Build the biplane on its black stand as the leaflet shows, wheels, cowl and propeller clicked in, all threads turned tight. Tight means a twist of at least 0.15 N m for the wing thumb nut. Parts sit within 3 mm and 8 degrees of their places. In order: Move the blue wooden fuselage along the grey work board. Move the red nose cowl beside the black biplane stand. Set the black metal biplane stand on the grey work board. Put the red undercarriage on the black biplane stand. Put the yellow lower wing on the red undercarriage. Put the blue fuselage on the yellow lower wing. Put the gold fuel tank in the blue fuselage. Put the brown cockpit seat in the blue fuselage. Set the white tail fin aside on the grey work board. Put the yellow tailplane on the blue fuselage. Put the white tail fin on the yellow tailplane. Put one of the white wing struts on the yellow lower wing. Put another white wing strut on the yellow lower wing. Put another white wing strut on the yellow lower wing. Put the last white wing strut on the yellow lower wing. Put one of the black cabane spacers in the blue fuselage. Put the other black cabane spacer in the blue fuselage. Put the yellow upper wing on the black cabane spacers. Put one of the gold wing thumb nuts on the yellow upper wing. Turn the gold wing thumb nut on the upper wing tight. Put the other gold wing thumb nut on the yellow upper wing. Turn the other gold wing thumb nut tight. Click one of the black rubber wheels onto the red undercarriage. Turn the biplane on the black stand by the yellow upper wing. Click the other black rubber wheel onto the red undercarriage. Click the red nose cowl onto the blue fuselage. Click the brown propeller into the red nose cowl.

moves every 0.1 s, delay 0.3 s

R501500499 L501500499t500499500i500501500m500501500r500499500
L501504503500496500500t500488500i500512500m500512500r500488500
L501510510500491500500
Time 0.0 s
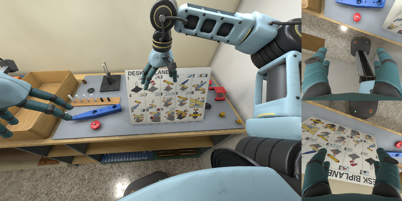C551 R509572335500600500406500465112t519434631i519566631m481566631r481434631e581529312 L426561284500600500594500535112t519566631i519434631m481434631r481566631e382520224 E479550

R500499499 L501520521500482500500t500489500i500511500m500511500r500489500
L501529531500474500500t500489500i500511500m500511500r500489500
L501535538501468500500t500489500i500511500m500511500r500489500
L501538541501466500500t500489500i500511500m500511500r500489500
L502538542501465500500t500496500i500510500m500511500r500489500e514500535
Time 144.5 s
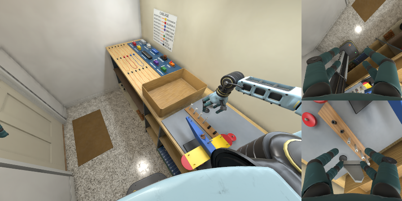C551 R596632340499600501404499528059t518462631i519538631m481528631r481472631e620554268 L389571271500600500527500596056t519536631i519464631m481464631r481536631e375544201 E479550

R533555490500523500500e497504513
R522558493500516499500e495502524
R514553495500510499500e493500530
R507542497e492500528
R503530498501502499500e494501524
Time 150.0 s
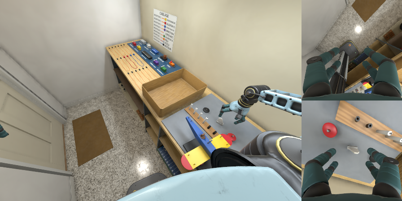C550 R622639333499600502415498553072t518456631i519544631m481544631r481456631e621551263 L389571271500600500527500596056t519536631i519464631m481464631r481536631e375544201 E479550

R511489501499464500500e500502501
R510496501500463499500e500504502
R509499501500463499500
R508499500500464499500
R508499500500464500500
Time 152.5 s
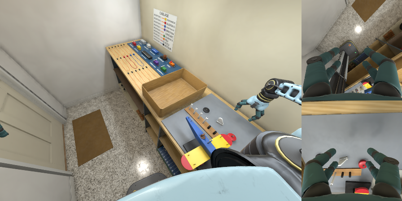C551 R646641337499600500554500416072t518456631i519544631m481544631r481456631e618553274 L389571271500600500527500596056t519536631i519464631m481464631r481536631e375544201 E479550

hold
hold
B499500500
B494498499
B483496497
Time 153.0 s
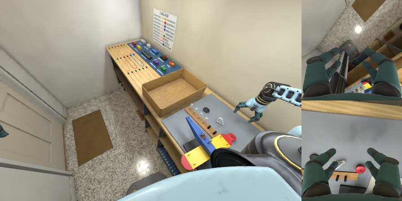C550 R648643337500600501558501419072t518456631i519544631m481544631r481456631e618553275 L389571271500600500527500596056t519536631i519464631m481464631r481536631e375544201 E479550

B471493494
B459490492
B450488490
B443486489
B440485488
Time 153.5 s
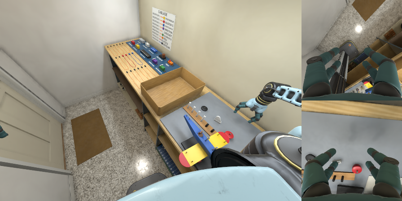C551 R648643336500600500558500419072t518456631i519544631m481544631r481456631e622553270 L390571270500600500528500596056t519536631i519464631m481464631r481536631e378544196 E479550

B438485488
B439486489
B442486489
B448487490
B456489491
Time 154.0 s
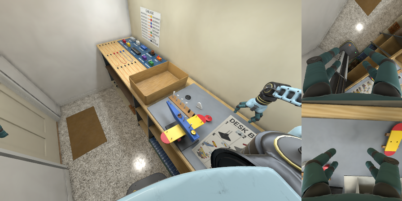C551 R647643337500600501558501419072t518456631i519544631m481544631r481456631e620553272 L389571271500600500527500596056t519536631i519464631m481464631r481536631e376544199 E479550

B467492494
B478495496
B490498498
hold
hold
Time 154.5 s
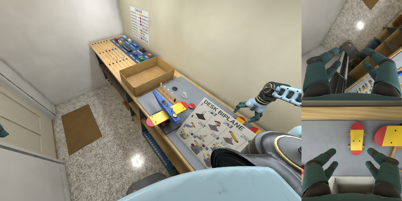C550 R647643338499600501558501419072t518456631i519544631m481544631r481456631e617553276 L389570271500600501527499596056t519536631i519464631m481464631r481536631e374544202 E479550

hold
hold
hold
hold
hold
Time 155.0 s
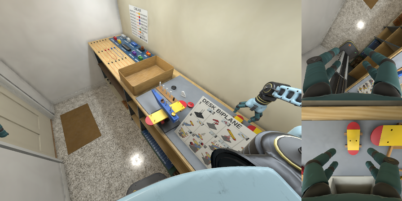C551 R648643337500600500558500419072t518456631i519544631m481544631r481456631e619553274 L389571271500600500528500596056t519536631i519464631m481464631r481536631e375544200 E479550

hold
R499508499t500504500i500497499m500496500r500504500
R499518497i500495500m500494500r500506500
R499531496t500512500i500484499m500483499r500517499
R499540497t500505500i500494500m500494500r500506500
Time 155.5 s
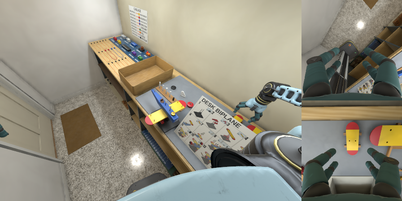C551 R648643337500600501558501419072t518456631i519544631m481544631r481456631e618553276 L389571271500600500527500596056t519536631i519464631m481464631r481536631e375544201 E479550

R500542498500500499500t500498500i500502500m500503500r500497500
R500537499
R500528499500500499500
R500520498t500499500
R500511498
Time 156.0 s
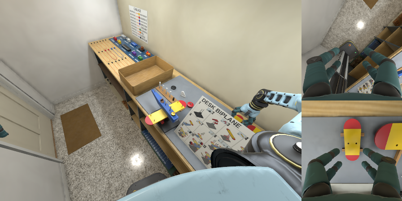C550 R647657337499600500558500419055t518464631i519535631m481535631r481466631e615557283 L389571271500600500527500596056t519536631i519464631m481464631r481536631e375544201 E479550

hold
hold
hold
Rt500506500i500494500m500494500r500506500
Rt500512500i500488500m500488500r500512500
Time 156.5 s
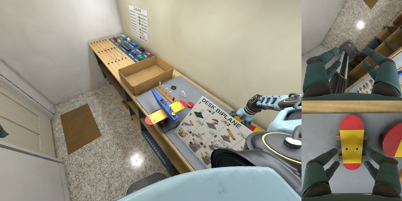C551 R647666336500600500558500419064t518460631i519540631m481540631r481460631e611562289 L389571271500600500527500596056t519536631i519464631m481464631r481536631e375544201 E479550

Rt500512500i500488500m500488500r500512500
Rt500504500i500494500m500494500r500506500
Rt500515496i500476493m500476493r500523493
Rt500528489i500458480m500458481r500541481
Rt500535484i500450470m500450471r500550471
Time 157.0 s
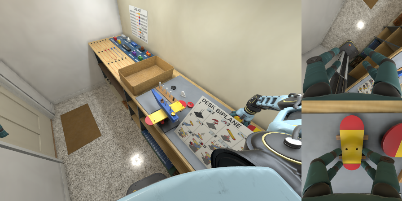C551 R647666336500600500558500419045t518470631i519531631m481531631r481469631e611562289 L389571271500600500527500596056t519536631i519464631m481464631r481536631e375544201 E479550

Rt500532486i500452472m500453473r500547473
Rt500523491i500463480m500463480r500537480
Rt500517494i500470487m500470487r500529487
Rt500511498i500479493m500479493r500521493
Rt500507499i500485496m500485496r500515496
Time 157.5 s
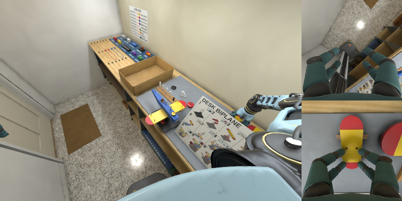C550 R648665337500600500558500419029t518478628i519523629m481523629r481478629e612562289 L389571271500600500527500596056t519536631i519464631m481464631r481536631e375544202 E479550

Rt500505499i500489497m500489497r500511497
Rt500502500i500493498m500493498r500507498
Rt500499500i500497499m500497499r500503499
Rt500497501i500499500m500499500r500500501
Rt500496501i500502500m500501500r500498500
Ri500502501m500502501r500498501
Ri500503501m500503501r500497501
hold
Rt500503501i500496500m500496500r500504500
Rt500507500i500492499m500492499r500508499
Rt500508499i500490498m500490498r500510498
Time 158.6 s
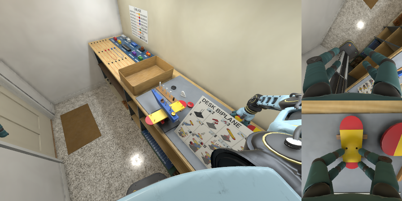C550 R648664337500600500558500419032t518475629i519523630m481523630r481477629e612562289 L389571271500600500527500596056t519536631i519464631m481464631r481536631e375544202 E479550

Rt500504500i500493499m500493499r500506499
Rt500501500i500496499m500495499r500504500
Rt501500500i500498500m500497500r500502500
Rt500499500i500499500m500499500r500500501
Ri500500501m500500501r500499500
Rt500498501i500501501m500501501r500498501
hold
Rt500498501r500498501
Ri500502500m500502500
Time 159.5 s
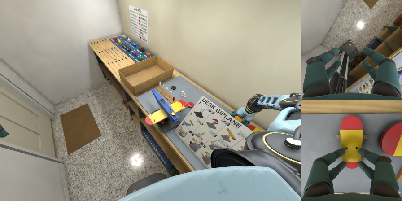C550 R648664337500600500558500419029t519478630i519523630m481523630r481478630e612562289 L389571271500600500527500596056t519536631i519464631m481464631r481536631e375544202 E479550

hold
Rt500497500i500503500
Rm500502501r500497501
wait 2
R499491500t500498501
R494478503499500501500
R479464513499501503500i500500501
R462458522499501505500t500499500i500501501m500502500r500498500
R449458530499501506500
R460471523m500501500
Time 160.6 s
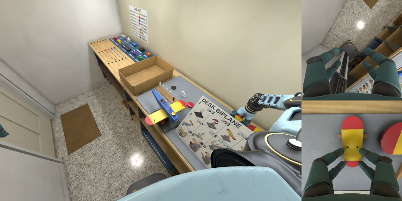C551 R646660337499600500558500419034t519475631i519525630m481525631r481475631e614558285 L389571271500600500528500596056t519536631i519464631m481464631r481536631e375544201 E479550

hold
R494496503500501501500
hold
hold
hold
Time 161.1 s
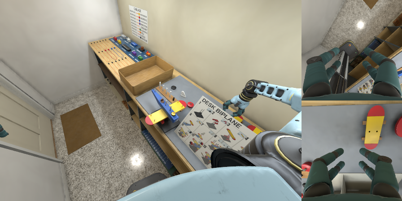C551 R632647347494600498557502418036t519474631i519526631m481526631r481474631e615555283 L389571271500600500527500596056t519536631i519464631m481464631r481536631e375544201 E479550

hold
R507500494500500499500t500497500i500503500m500503500r500497500
R516500488500499498500t500486500i500514500m500514500r500486500
R529502480501499497500
R536504475501498496500
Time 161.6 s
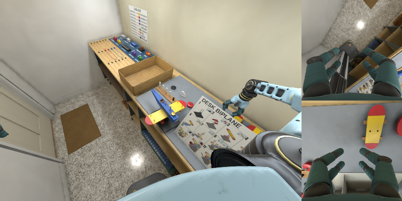C551 R631647347493600499556503418036t519474631i519526631m481526631r481474631e615555283 L389571271500600500527500596056t519536631i519464631m481464631r481536631e375544201 E479550

R535509476501498495500
R529513480
R517516488
R508515495
R502510498
